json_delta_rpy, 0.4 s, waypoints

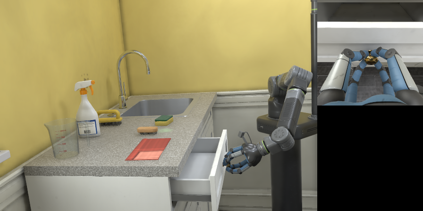R 633 248 796, 64 -64 -43, -72 -29 -64, 23, tips 0 -16 145, 15 -2 144, 1 23 145, -19 -1 144. Camera 1607 1421 1393, -49 -85 -20, -85 51 -9

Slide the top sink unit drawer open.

{"arm": {"position": {"x": -73.5, "y": 72.3, "z": 1.1}, "rotation": {"roll": -0.7, "pitch": -0.5, "yaw": 0.2}, "grip": 0.06, "thumb": {"thumb_x": 0.0, "thumb_y": 24.8, "thumb_z": -16.5}, "index": {"index_x": -30.4, "index_y": 2.8, "index_z": -21.8}, "middle": {"middle_x": -0.6, "middle_y": -36.9, "middle_z": -23.6}, "ring": {"ring_x": 34.8, "ring_y": 0.4, "ring_z": -24.2}}}
